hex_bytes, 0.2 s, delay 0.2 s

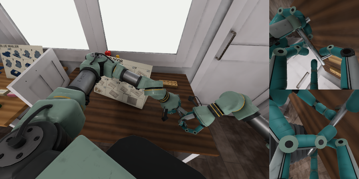R 231 487 241, -71 70 -6, 69 71 12, 7, tips 0 -12 132, 10 6 132, -9 5 132. L 243 466 319, 69 72 4, -72 69 -4, 30, tips 0 23 133, 20 -12 132, -20 -11 132. Base. Head 32 44. Camera 592, 0 70 72, 100 0 0

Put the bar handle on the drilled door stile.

800800800800800800FFF80080080080080080080080080C8057FF6E9800800800C9C800800800800800800800800800800800800800800
